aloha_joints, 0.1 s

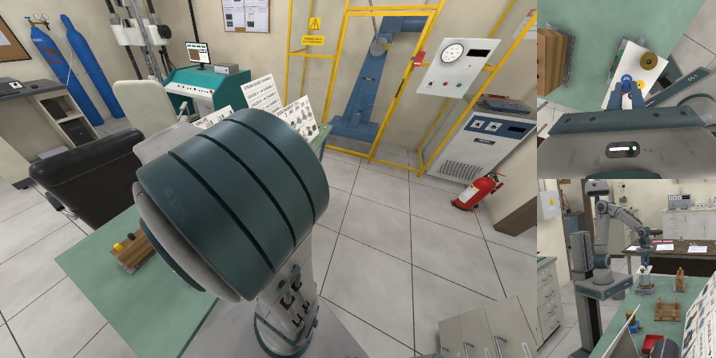R joints 68 -10 79 125 11 57 40, 387 96 1054, 1 -1 -100, -58 -82 0, 14. Torso joints 510. Base. Camera -9 101 1529, 61 -44 -66, -59 -81 0
[1.189, -0.174, 1.373, 2.187, 0.191, 0.992, 0.693, 0.13, 0.510, 0.000, 0.000, 0.000]

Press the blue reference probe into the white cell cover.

[1.366, -0.139, 1.575, 2.221, 0.162, 0.918, 0.727, 0.00, 0.510, 0.000, 0.000, 0.000]
